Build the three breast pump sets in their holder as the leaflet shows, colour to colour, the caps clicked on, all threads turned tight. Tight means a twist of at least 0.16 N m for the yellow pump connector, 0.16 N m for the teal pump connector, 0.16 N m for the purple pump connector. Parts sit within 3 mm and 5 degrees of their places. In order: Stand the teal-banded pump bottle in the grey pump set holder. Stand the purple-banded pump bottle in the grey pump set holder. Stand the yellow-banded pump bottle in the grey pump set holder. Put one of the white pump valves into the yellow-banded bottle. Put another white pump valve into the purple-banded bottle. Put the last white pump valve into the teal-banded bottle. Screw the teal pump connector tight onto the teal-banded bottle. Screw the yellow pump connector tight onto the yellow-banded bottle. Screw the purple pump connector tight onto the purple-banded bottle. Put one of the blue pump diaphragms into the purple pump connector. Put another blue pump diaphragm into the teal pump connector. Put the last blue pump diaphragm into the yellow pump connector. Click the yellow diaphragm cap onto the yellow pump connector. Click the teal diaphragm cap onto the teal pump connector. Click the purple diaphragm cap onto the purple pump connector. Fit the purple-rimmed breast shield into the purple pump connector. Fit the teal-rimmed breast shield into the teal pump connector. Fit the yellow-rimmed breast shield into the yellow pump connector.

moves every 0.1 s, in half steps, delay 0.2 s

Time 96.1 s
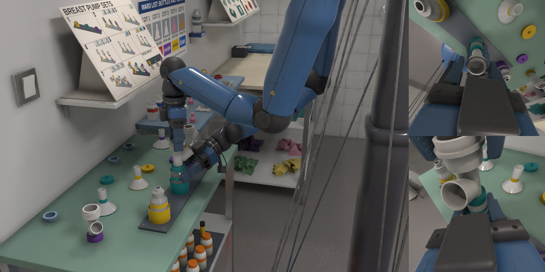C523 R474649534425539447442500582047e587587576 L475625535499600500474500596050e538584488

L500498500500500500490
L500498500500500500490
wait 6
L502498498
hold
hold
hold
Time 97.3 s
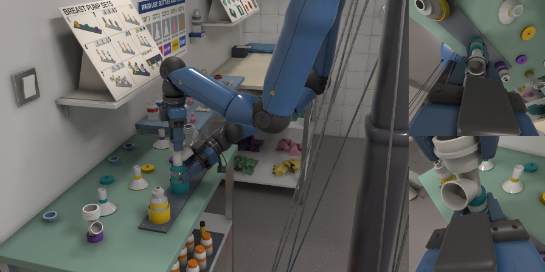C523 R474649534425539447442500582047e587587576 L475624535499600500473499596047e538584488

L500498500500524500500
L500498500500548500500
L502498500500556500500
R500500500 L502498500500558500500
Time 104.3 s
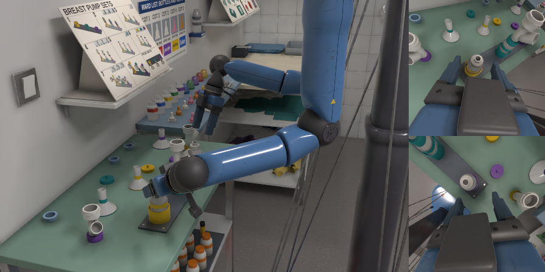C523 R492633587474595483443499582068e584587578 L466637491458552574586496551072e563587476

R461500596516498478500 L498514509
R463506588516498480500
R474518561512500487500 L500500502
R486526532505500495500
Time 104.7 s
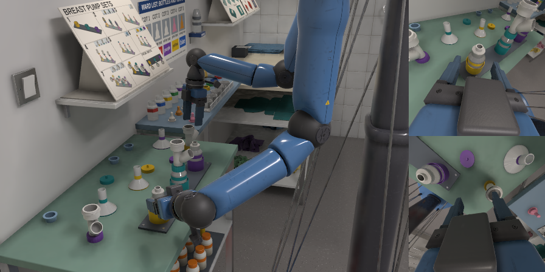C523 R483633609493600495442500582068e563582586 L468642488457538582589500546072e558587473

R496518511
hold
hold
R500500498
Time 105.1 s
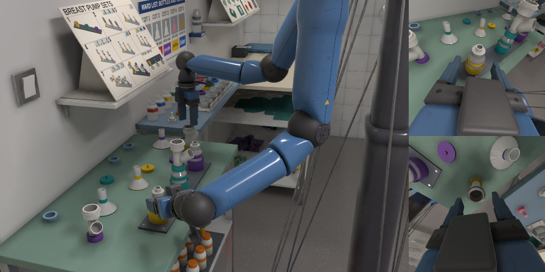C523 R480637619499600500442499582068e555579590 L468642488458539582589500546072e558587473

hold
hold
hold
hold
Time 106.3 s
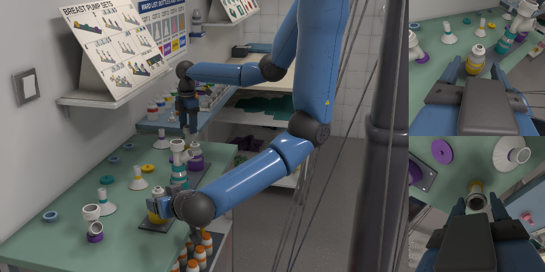C523 R480646618500600500442500582051e554579590 L468642488458539582589500546072e558587473

R500500500500500500490
R500500500500500500490
hold
hold
hold
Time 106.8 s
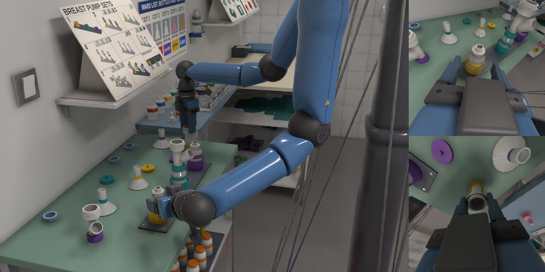C523 R480645618500600500442500582045e554579590 L468642488458539582589500546072e558587473

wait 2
R500476498 L493510514
R501452494 L485518528
R497434476500494500500 L485522534
R494426454500488500500 L483522534500500500460
R490430435500484500500 L484520530500500500460
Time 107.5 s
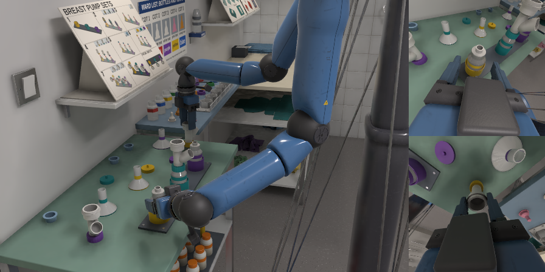C523 R480640618500600500442500582045e555579590 L466645491458539582589500546072e557587473

R489442419500482500500 L489514523500500500460
R487450409500482500500 L494508511
R486456407500480498500 L498502502500500500460
R482460408500480498500 L500500500500500500460
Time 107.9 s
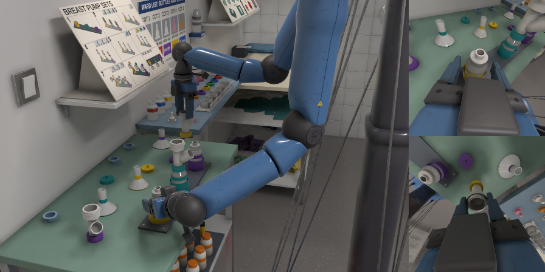C523 R477625604499600501433499574045e554579585 L463649498458539582589500546063e554587472

R478464407498478500500 L502500500500500500490
R472464406498466500500 L500500500500500500490
R470466408500454500500 L500500500500500500490
R466468407500448500500
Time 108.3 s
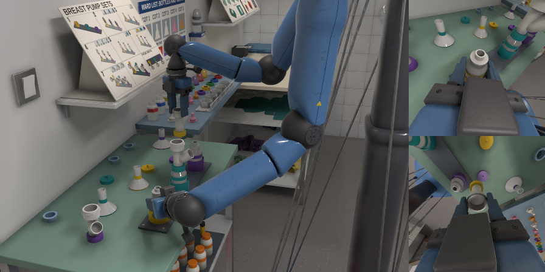C523 R473616583499600501422499563045e550578579 L463649499458539582589500546046e554587472

R464470407498446500500
R464470407498448500500
R468472407500448500500
R473474403500446500500
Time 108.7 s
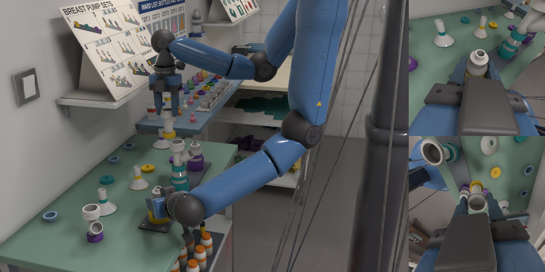C523 R465609562499600500404499529045e542573571 L463649499458539582589500546046e554587472

R482476404498442500500
R493482408498432500500
R502486414500422500500
R514490413500420500500
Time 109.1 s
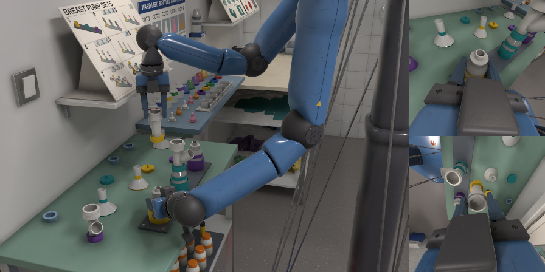C523 R459603541500600500401500486045e533566561 L463649499458539582589500546046e554587472

R522498411498422500500
R521510416498420500500
R515524427500418500500
R507546447500424500500
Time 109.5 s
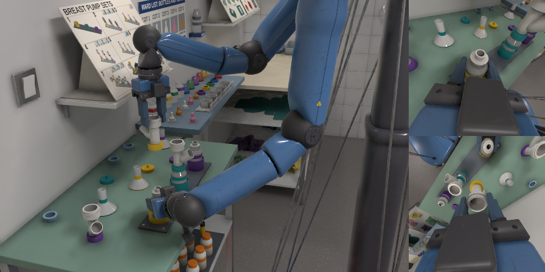C523 R461602521500600500426500433045e532562552 L463649499458539582589500546046e554587472

R501560465498436500500
R500554482498464500500
R501540494
R500520500
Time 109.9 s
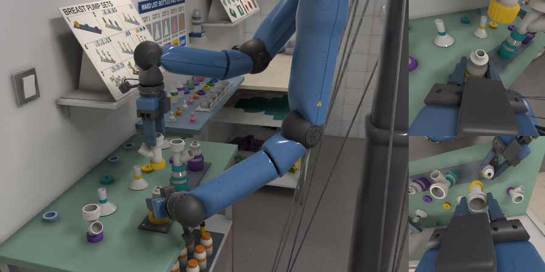C523 R463611509500600500475500403045e533560546 L463649498458539582589500546046e554587472

R500506500500500500500
hold
R500498500
hold
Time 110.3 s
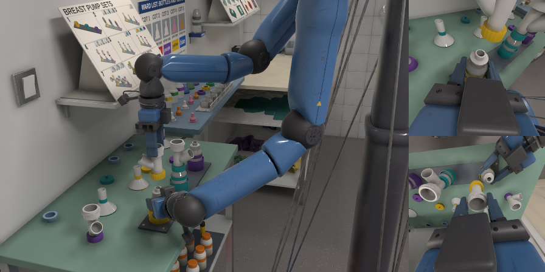C523 R463617508500600499480499402045e533560546 L463649498458539582589500546046e554587472

hold
R501500487
R502502471
R505502464
R504502462
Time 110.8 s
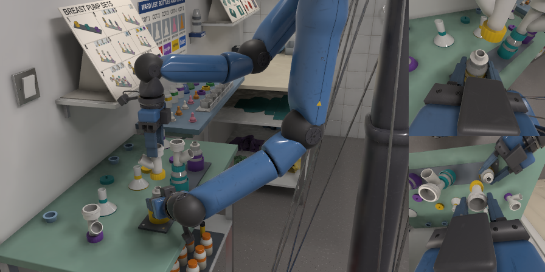C523 R463617507500600499480499402045e533560545 L463649499458539582589500546046e554587472

R503506467
R502512473
R503514483
R502514489
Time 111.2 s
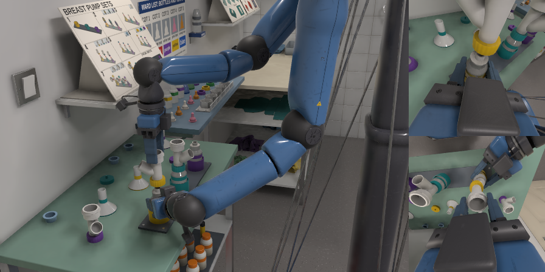C523 R464618499500600500479500402045e531556541 L463649498458539582589500546046e554587472

R499508496
hold
R500500500
hold
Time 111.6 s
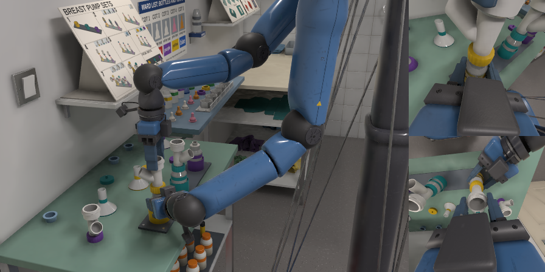C523 R464621496500600500480500402045e531554539 L463649499458539582589500546046e554587472

hold
R500500500500496502500
R500502500500492502500
R500504500500484500500
R500504500500476500500
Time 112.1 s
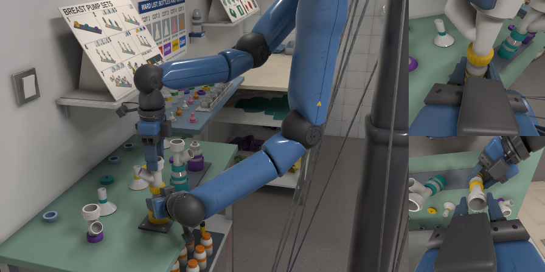C523 R464621496500600500482500402045e531554539 L463649499458539582589500546046e554587472

R500504500500470500500
R500504500500466500500
R500504500500464500500
R500506502500466500500
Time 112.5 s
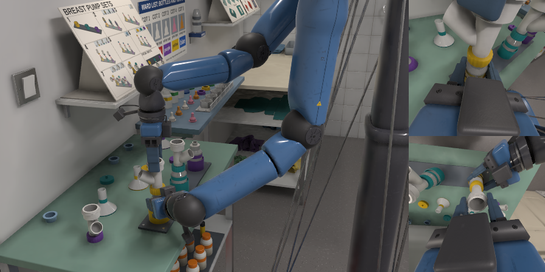C523 R464622496500600500501500400045e531554539 L463649499458539582589500546046e554587472

R500508502500468500500
R500508500498472500500
R500502500498480500500
R500502500500488500500
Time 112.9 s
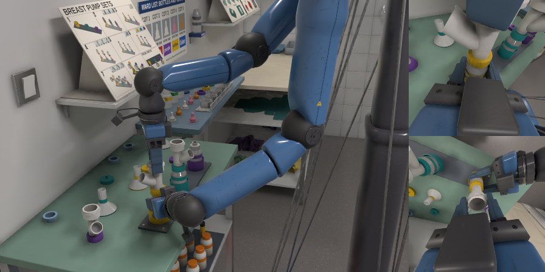C523 R464623496500600500527500404045e531554539 L463649499458539582589500546047e554587472

R500506500
R500508500
R500506500500500500500
hold
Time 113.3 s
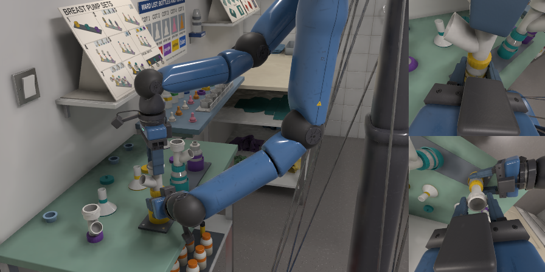C523 R464624496500600499534499406046e531554539 L463649498458539582589500546046e554587472

hold
R500504500500530500500
R500506500500562500500
R500506500500584500500
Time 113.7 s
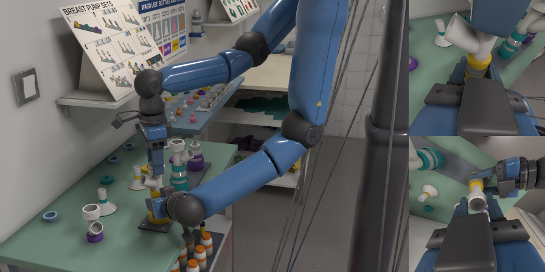C523 R464624496500600499531499405045e530554539 L463649498458539582589500546048e553587472

R500506500500598500500
R502506498500604500500
R502506498500598500500
R502506498500574498500
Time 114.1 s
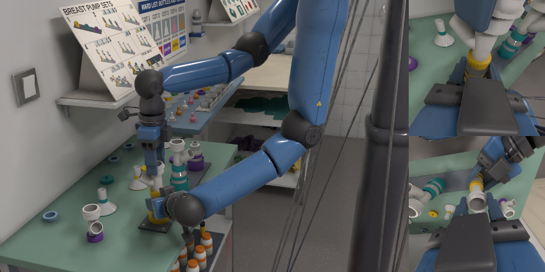C523 R464624496499600500466499406045e531554539 L463649498458539582589499546048e553587472

R502506500500550498500
R502506500500538500500
R502506500500534500500
R502506500500534498500
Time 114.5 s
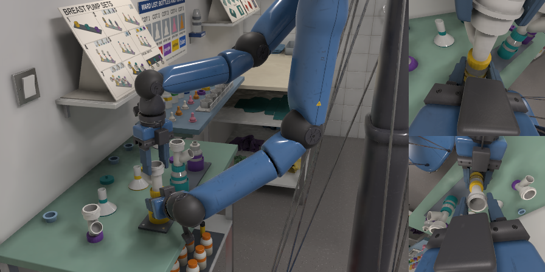C523 R464624496499600500425499434045e531554539 L463649498458539582589499546048e553587472

R500506500500540498500
R502506500500566498500
R502506500498590498500
R502506498498600498500
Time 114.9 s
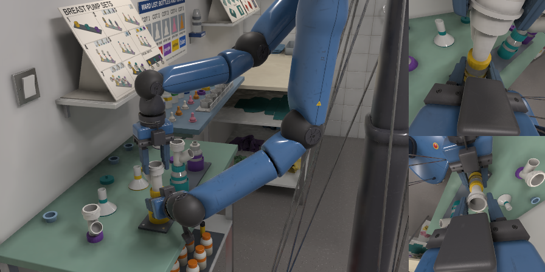C523 R464624496499600500409499460045e531554538 L463649498458539582589499546048e553587472

R502506498500604498500
R502506498500604498500
R502506500498604498500
R502506500498604498500
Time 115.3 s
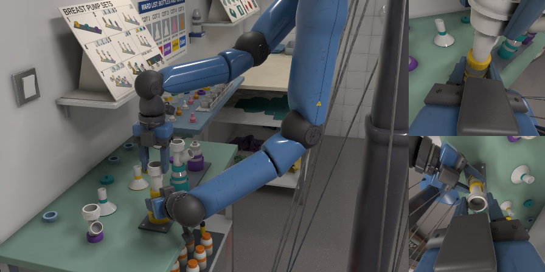C523 R463624496499600501406498534045e530553538 L463649498458539582589499546048e553587472

R502506498498604498500
R502506498498604498500
R502506498496604499500
R502506498496604499500
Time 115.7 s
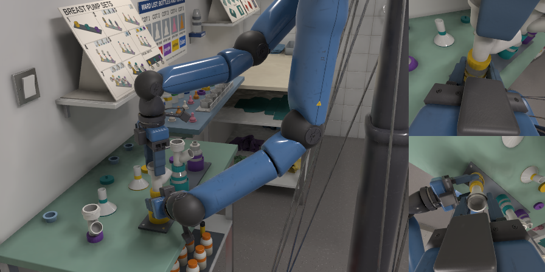C523 R463624496499600502458498591045e530553538 L463649498458539582589499546048e553587472

R501506496496602499500
R499506496496602499500
R499506496496604501500
R500506498496604501500
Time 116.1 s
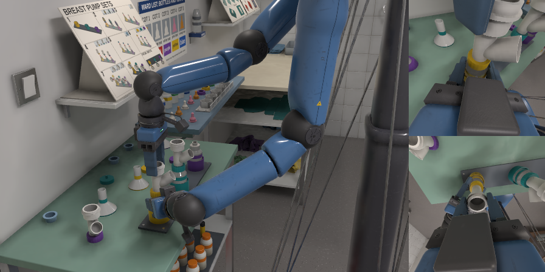C523 R464625496500600502534498594045e530552538 L463649498458539582589500546048e554587472

R500506498497604503500
R500506498498604502500
R500506498498604502500
R500506498498604502500
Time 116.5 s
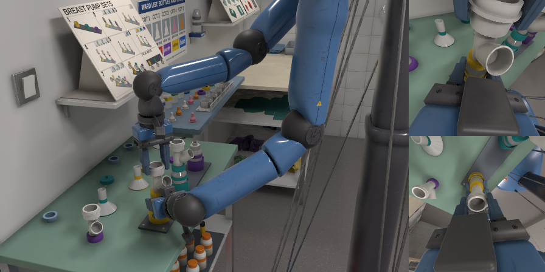C523 R464625496501600501590499543045e529552538 L463649498458539582589500546048e554587472

R500506498498598502500
R498504498498580502500
R498504498498558500500
R498504498498532500500
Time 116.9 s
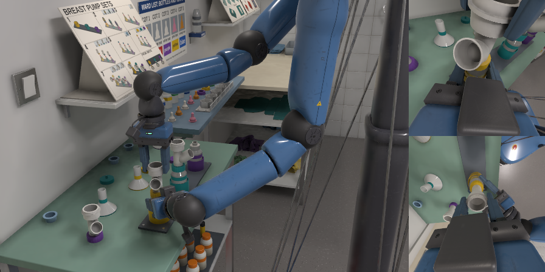C523 R464625496501600500595499470045e530552538 L463649498458539582589500546048e554587472

R500504498
hold
hold
R500500500500500500500
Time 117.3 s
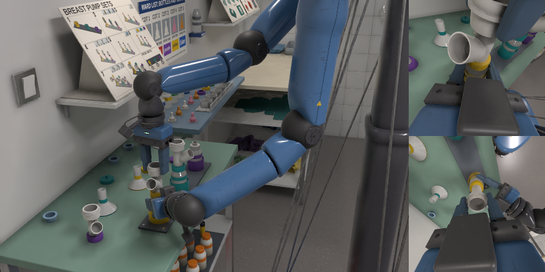C523 R464625496501600500588499452045e530553538 L463649498458539582589500546048e554587472

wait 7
R500500500500500500512
hold
hold
hold
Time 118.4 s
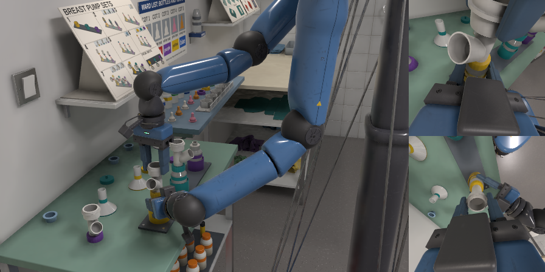C523 R464625496501600500588499452045e530553539 L463649498458539582589500546048e554587472

R500500500500496500500
R500502500498478500500
R500504500498456500500
R500502500500436500500
